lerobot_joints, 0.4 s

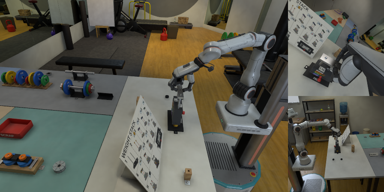R joints -31 -6 103 -40 61 24, 553 237 236, 1 1 -100, 100 0 1, 14, tips 23 42 154, 25 90 156, 9 64 89, -14 61 79, -31 59 72. Torso joints 408. Base. Camera 690 1161 807, 7 -83 -56, -99 -10 3
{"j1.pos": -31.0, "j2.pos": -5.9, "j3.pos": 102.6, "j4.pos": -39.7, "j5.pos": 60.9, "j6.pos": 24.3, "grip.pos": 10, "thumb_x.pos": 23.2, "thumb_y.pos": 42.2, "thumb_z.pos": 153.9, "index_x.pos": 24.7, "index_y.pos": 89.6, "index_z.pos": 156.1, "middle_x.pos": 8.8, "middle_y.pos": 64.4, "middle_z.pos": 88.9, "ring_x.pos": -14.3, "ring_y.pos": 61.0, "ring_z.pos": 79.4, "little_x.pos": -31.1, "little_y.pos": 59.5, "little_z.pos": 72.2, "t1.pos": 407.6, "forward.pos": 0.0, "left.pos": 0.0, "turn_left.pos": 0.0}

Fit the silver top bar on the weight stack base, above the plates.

{"j1.pos": -31.1, "j2.pos": -6.0, "j3.pos": 102.9, "j4.pos": -39.8, "j5.pos": 60.7, "j6.pos": 24.6, "grip.pos": 0, "thumb_x.pos": 24.5, "thumb_y.pos": 55.2, "thumb_z.pos": 148.4, "index_x.pos": 26.9, "index_y.pos": 76.2, "index_z.pos": 150.1, "middle_x.pos": 8.8, "middle_y.pos": 64.4, "middle_z.pos": 88.8, "ring_x.pos": -14.5, "ring_y.pos": 61.5, "ring_z.pos": 79.1, "little_x.pos": -30.5, "little_y.pos": 59.4, "little_z.pos": 72.2, "t1.pos": 407.7, "forward.pos": 0.1, "left.pos": 0.0, "turn_left.pos": 0.0}
